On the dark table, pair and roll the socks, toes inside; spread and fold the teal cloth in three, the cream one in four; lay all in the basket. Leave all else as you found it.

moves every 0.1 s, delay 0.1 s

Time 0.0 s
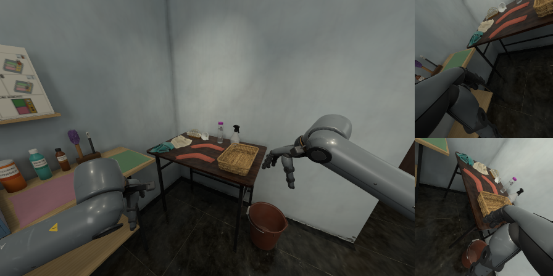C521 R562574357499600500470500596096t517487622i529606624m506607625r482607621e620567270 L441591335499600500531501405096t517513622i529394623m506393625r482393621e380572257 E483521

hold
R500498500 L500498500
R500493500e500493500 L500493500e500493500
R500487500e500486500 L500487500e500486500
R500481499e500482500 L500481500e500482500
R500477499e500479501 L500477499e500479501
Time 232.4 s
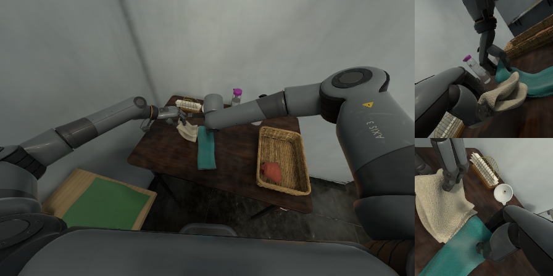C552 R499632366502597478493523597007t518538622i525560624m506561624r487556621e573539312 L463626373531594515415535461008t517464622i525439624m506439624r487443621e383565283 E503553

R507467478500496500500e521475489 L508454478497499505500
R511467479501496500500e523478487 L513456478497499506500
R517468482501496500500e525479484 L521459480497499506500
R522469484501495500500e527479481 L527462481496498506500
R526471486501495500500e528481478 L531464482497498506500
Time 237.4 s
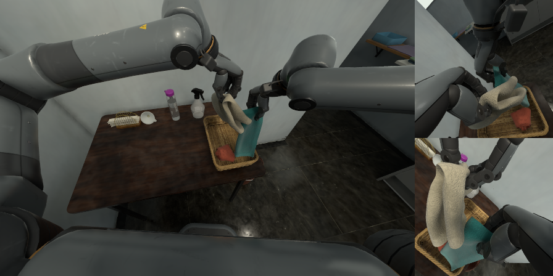C553 R540583342504599487471514595006t517538622i525560624m506560624r487556621e615517267 L511566343500600500413500451007t517464623i525440624m506440624r487444621e405537307 E503553

hold
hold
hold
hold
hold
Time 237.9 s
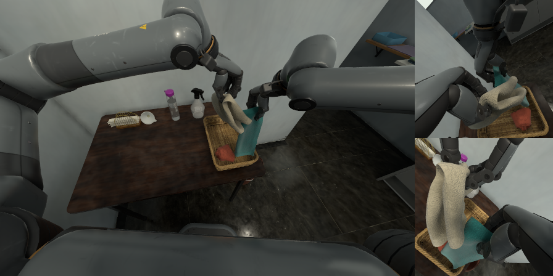C552 R540583342504599487471514595006t517538622i525560624m506560624r487556621e615517267 L511566343500600500413500451007t517464623i525440624m506440624r487444621e405537307 E503553

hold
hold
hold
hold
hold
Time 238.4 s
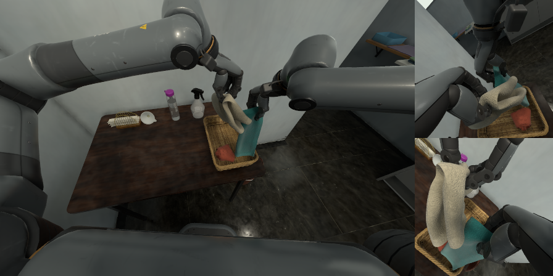C552 R540583342504599487471514595006t517538622i525560624m506560624r487556621e615517267 L511566343500600500413500451007t517464623i525440624m506440624r487444621e405537307 E503553

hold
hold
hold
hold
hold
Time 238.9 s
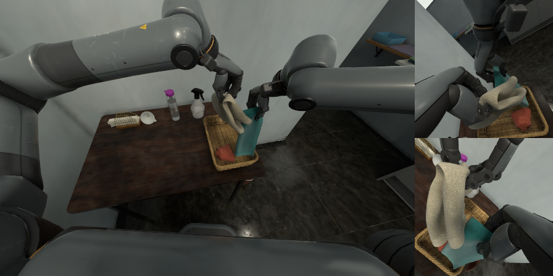C552 R540583342504599487471514595006t517538622i525560624m506560624r487556621e615517267 L511566343500600500413500451007t517464623i525440624m506440624r487444621e405537307 E503553

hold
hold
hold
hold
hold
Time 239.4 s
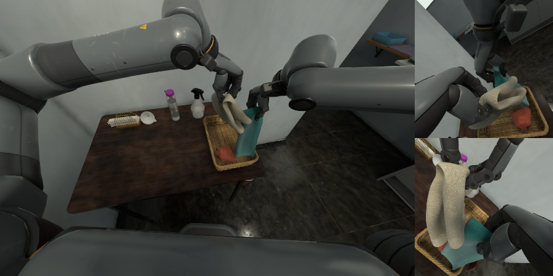C552 R540583342504599487471514595006t517538622i525560624m506560624r487556621e615517267 L511566343500600500413500451007t517464623i525440624m506440624r487444621e405537307 E503553

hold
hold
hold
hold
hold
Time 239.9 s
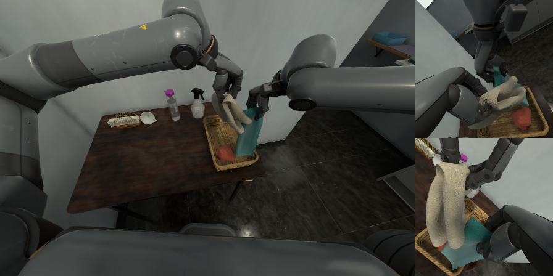C552 R540583342504599487471514595006t517538622i525560624m506560624r487556621e615517267 L511566343500600500413500451007t517464623i525440624m506440624r487444621e405537307 E503553

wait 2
B493500500
B479500500
B467500500
B465500500
B474500500
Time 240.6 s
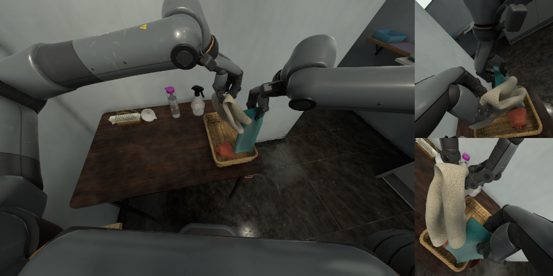C553 R540583341504599486471515594006t517538622i525560624m506560624r487556621e615517266 L511566343500600499413500451007t517464623i525440624m506440624r487444621e405537305 E503553

B488500500
hold
hold
hold
hold
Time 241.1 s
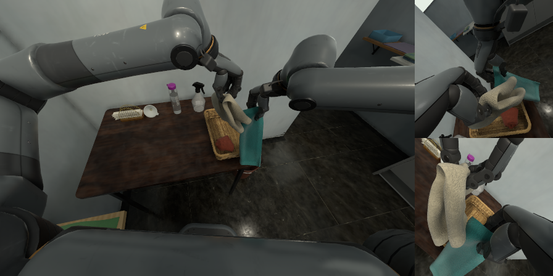C553 R540583342504599486471514595006t517538622i525560624m506560624r487556621e615517266 L511566343500600499413500450007t517464623i525440624m506440624r487444621e405537306 E503553

hold
hold
hold
hold
hold
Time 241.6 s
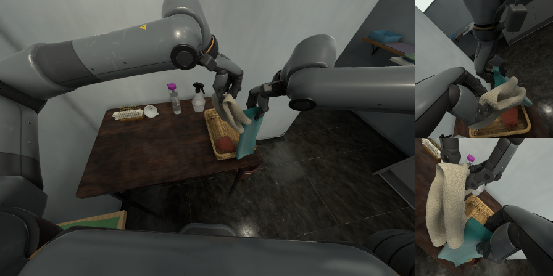C553 R540583342504599486471514595006t517538622i525560624m506560624r487556621e615517267 L511566343500600500413500451007t517464623i525440624m506440624r487444621e405537307 E503553

R500499494499498500500 L500499493
R500500491498496499500 L500500488
R500502485496493499500 L500502481
R499504478495490498500 L501504475
R499507475494488497500 L501507470
